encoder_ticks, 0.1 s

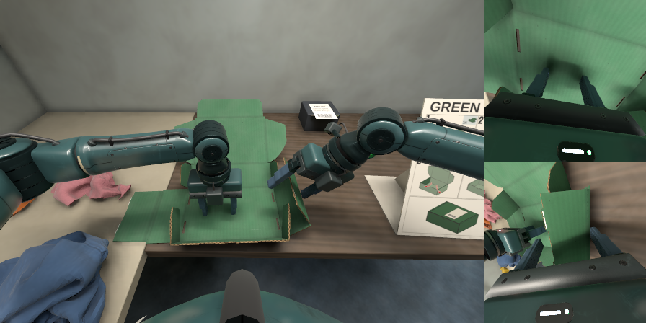R joints 78 57 -80 120 91 -61 56, 417 -109 87, 15 52 -84, 13 -85 -51, 91. L joints 79 26 -88 105 79 -90 80, 410 57 15, 0 0 -100, 4 -100 0, 59. Torso joints 307. Base. Head 0 42. Camera 110 0 442, 75 0 -67, 0 -100 0
2938,2691,1132,3418,3082,1358,2691,91,2942,2344,1049,3239,2950,1026,2964,59,307,0,0,2048,2048,2526

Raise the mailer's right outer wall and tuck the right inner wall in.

2916,2697,1151,3403,3132,1403,2645,98,2929,2342,1040,3229,2937,1043,2957,59,306,0,0,2048,2049,2525
